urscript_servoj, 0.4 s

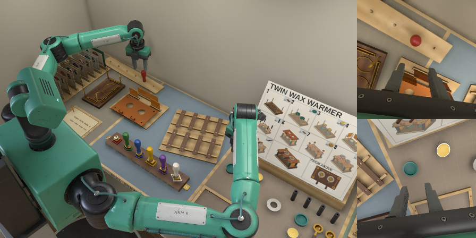R joints 91 57 -80 96 -88 101 -141, 603 -360 145, 0 0 -100, 0 -100 0, 32. L joints 94 44 -85 81 -89 97 -118, 682 311 136, 1 -1 -100, 43 -90 1, 44. Torso joints 555. Base. Camera -100 -763 1166, 47 49 -73, 71 -70 -1
servoj([1.5948, 0.9928, -1.3960, 1.6765, -1.5413, 1.7621, -2.4572]) # right
rq_move(181) # right
servoj([1.6357, 0.7733, -1.4850, 1.4082, -1.5471, 1.6954, -2.0620]) # left
rq_move(152) # left
set_torso([0.555])
set_base([0.000, 0.000, 0.0000])

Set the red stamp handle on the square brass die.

servoj([1.6064, 0.7456, -1.4981, 1.2762, -1.5816, 1.6586, -2.0352]) # left
